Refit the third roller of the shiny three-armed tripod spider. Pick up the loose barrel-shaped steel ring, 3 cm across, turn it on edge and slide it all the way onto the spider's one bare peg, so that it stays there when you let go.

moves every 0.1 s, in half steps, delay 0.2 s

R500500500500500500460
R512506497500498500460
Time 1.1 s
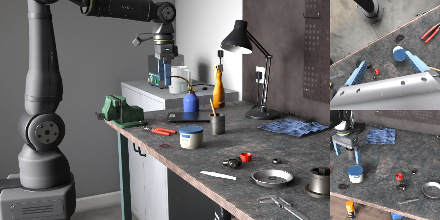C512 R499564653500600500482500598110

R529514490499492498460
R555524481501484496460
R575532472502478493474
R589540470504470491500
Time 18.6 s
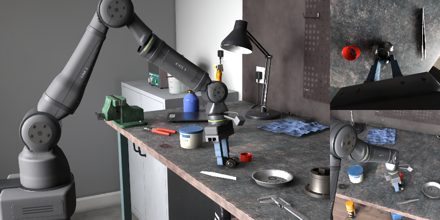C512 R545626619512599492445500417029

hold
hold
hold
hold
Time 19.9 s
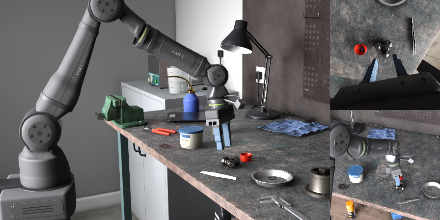C512 R545611619512599492445500417044

R500484500
hold
hold
hold
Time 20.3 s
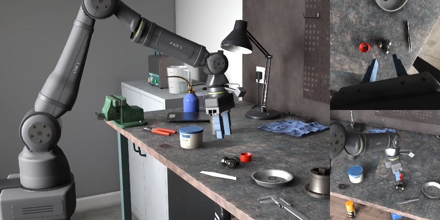C512 R545603619512599492445500417044

hold
hold
hold
hold
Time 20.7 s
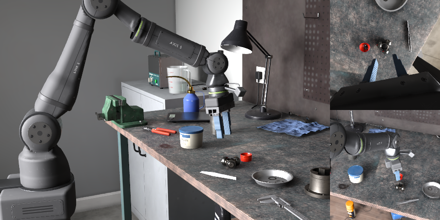C512 R545603619512599492445500417044

hold
hold
hold
hold
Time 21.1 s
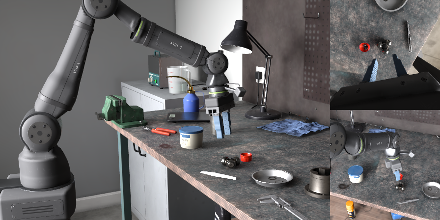C512 R545603619512599492445500417044

done
